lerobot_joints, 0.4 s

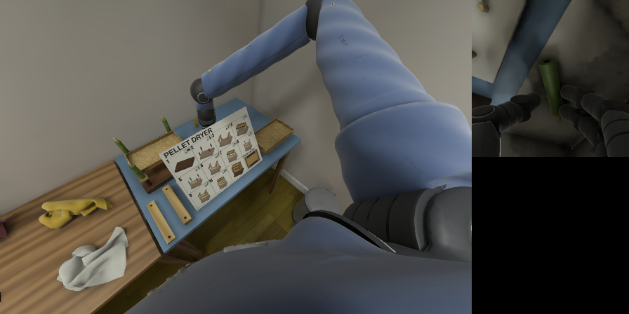R joints 103 25 -124 110 -58 19 -58, 614 -75 812, -29 6 -95, -62 -77 14, 26, tips 0 -25 176, 15 24 178, -15 24 178. Torso joints 672. Base. Camera 127 -29 1479, 57 -20 -80, -33 -94 0
{"j1.pos": 103.3, "j2.pos": 25.2, "j3.pos": -124.1, "j4.pos": 109.8, "j5.pos": -58.4, "j6.pos": 19.1, "j7.pos": -58.5, "grip.pos": 17, "thumb_x.pos": 0.0, "thumb_y.pos": -24.7, "thumb_z.pos": 176.5, "index_x.pos": 15.2, "index_y.pos": 23.7, "index_z.pos": 178.2, "middle_x.pos": -15.2, "middle_y.pos": 24.1, "middle_z.pos": 178.0, "t1.pos": 671.6, "forward.pos": 0.0, "left.pos": 0.0, "turn_left.pos": 0.0}

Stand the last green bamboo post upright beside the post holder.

{"j1.pos": 103.2, "j2.pos": 24.7, "j3.pos": -123.5, "j4.pos": 110.5, "j5.pos": -58.4, "j6.pos": 15.8, "j7.pos": -54.4, "grip.pos": 17, "thumb_x.pos": 0.0, "thumb_y.pos": -24.2, "thumb_z.pos": 176.8, "index_x.pos": 15.2, "index_y.pos": 23.4, "index_z.pos": 178.2, "middle_x.pos": -15.2, "middle_y.pos": 23.0, "middle_z.pos": 177.8, "t1.pos": 671.5, "forward.pos": 0.0, "left.pos": 0.0, "turn_left.pos": 0.0}
